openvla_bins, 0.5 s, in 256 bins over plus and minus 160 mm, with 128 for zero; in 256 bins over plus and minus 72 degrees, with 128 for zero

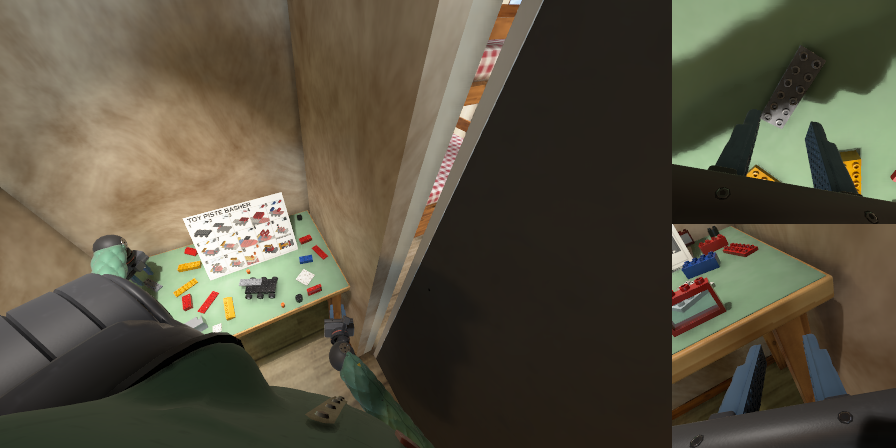R 4 355 943, -8 -43 90, 100 0 8, 35. L -810 229 951, -1 71 71, 15 -70 70, 41. Base. Head 25 45. Camera 912, 0 -70 -71

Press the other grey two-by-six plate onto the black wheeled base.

128 128 128 128 128 128 80 129 139 138 127 146 146 96 128 128 128 128 128
